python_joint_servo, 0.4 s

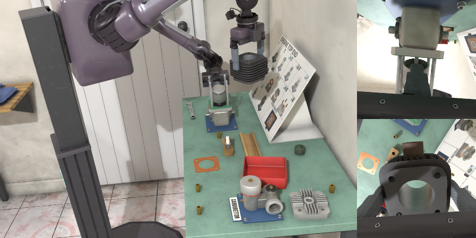R joints 123 33 -122 99 -74 25 50, 504 -179 299, -1 -1 -100, 98 21 -1, 102. L joints 69 25 -113 54 -18 74 -145, 492 32 110, -39 -88 -26, 91 -41 0, 0. Torso joints 811. Base. Camera -161 -1216 755, 31 83 -47, 91 -41 -11
right.servo_j([2.152, 0.579, -2.135, 1.727, -1.287, 0.433, 0.864])
right.gripper.move(0.102)
left.servo_j([1.199, 0.445, -1.979, 0.935, -0.319, 1.297, -2.523])
left.gripper.move(0.000)
torso.move(0.811)
base.move(0.000, 0.000, 0.000)

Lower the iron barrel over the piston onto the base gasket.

right.servo_j([2.169, 0.363, -2.072, 1.723, -1.228, 0.506, 0.558])
right.gripper.move(0.092)
left.servo_j([1.197, 0.445, -1.980, 0.935, -0.318, 1.296, -2.525])
